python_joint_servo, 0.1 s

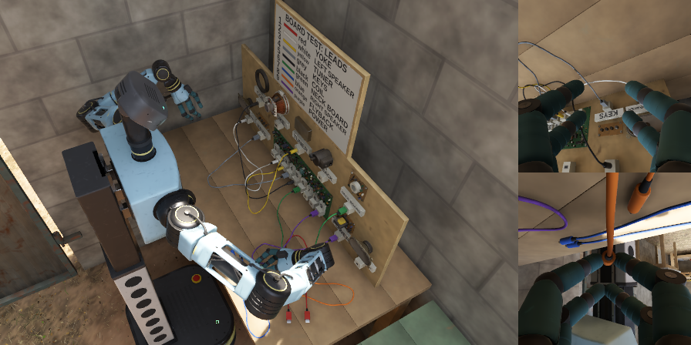R joints 77 71 -109 96 131 -88 142, 279 -274 78, -63 53 -56, -64 -77 -1, 8, tips 18 -8 131, 19 16 131, -19 7 130, -19 -7 130. L joints -47 51 62 131 86 -86 -113, 345 413 198, 41 -24 -88, 50 87 0, 40, tips 18 28 131, 19 -28 131, -19 -28 131, -19 28 131. Torso joints 711. Base. Camera -53 -878 1318, 31 58 -75, 88 -47 0
right.servo_j([1.336, 1.248, -1.910, 1.680, 2.289, -1.541, 2.476])
right.gripper.move(0.008)
right.move_thumb(0.018, -0.008, 0.131)
right.move_index(0.019, 0.016, 0.131)
right.move_middle(-0.019, 0.007, 0.130)
right.move_ring(-0.019, -0.007, 0.130)
left.servo_j([-0.813, 0.887, 1.078, 2.284, 1.502, -1.505, -1.971])
left.gripper.move(0.040)
left.move_thumb(0.018, 0.028, 0.131)
left.move_index(0.019, -0.028, 0.131)
left.move_middle(-0.019, -0.028, 0.131)
left.move_ring(-0.019, 0.028, 0.131)
torso.move(0.711)
base.move(0.000, 0.000, 0.000)

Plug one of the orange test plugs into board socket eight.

right.servo_j([1.337, 1.245, -1.911, 1.682, 2.287, -1.545, 2.475])
right.gripper.move(0.000)
right.move_thumb(0.018, -0.005, 0.129)
right.move_index(0.019, 0.009, 0.129)
right.move_middle(-0.019, 0.004, 0.129)
right.move_ring(-0.019, -0.004, 0.129)
